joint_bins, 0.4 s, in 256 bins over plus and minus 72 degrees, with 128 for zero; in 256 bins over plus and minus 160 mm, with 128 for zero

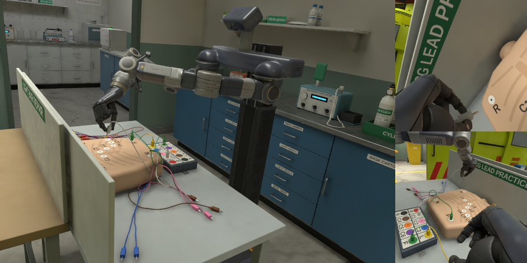R joints 79 70 -56 84 118 -96 -23, 415 -323 258, -19 50 -85, 75 63 21, 11, tips 15 28 124, 15 65 125, 7 44 74, -10 40 66, -21 39 59. L joints -7 96 -91 30 52 -80 30, 717 85 224, -3 47 -88, -100 -2 2, 2, tips 16 -35 124, 16 -59 125, 6 -45 63, -10 -43 56, -22 -42 51. Torso joints 541. Base. Camera 1072 1078 590, -57 -76 -33, -82 57 10

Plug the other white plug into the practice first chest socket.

128 127 128 128 128 128 128 31 128 128 128 128 128 128 128 128 128 128 128 128 128 128 128 114 117 113 130 114 138 124 2 128 128 128 128 128 128 128 128 128 128 128 128 128 128 128 130 128 128 128
